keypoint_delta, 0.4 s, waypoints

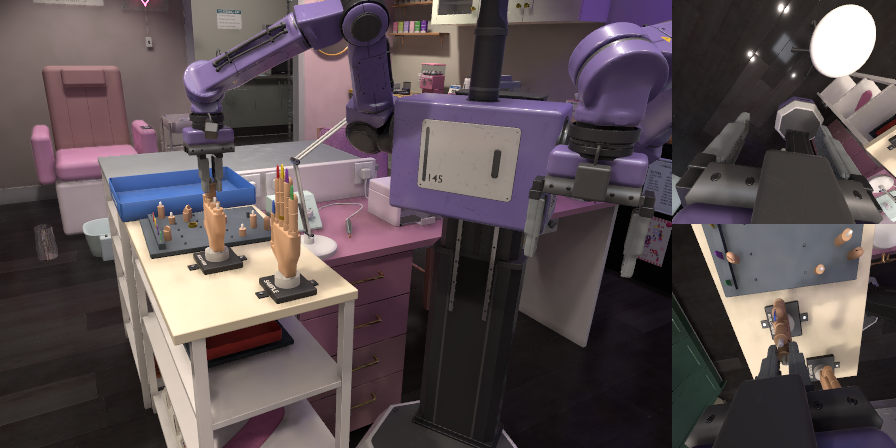R -261 294 1018, 0 100 0, 87 0 48, 16. L 293 230 537, 0 100 0, -86 0 51, 94. Base. Camera 475, 1 35 94, 100 -2 0

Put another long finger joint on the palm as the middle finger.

R500499500483500490516500509 L500500500 B500500500
